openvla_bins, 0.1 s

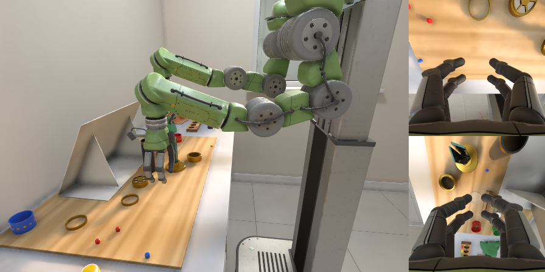R -165 -70 970, 2 94 34, -100 3 -1, 16, tips 18 -16 147, 18 16 147, -18 16 147, -18 -16 147. L -131 115 672, 2 94 34, 17 -34 92, 43, tips 19 30 146, 18 -30 147, -18 -30 147, -18 30 146. Base. Camera 1260, -2 -94 -34

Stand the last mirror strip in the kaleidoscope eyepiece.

121 126 139 129 136 132 33 128 128 128 128 128 128 128 128 128 128 128 128 128 128 128 128 128 128 88 128 128 128 128 128 128 128 128 128 128 128 128 128 128 128
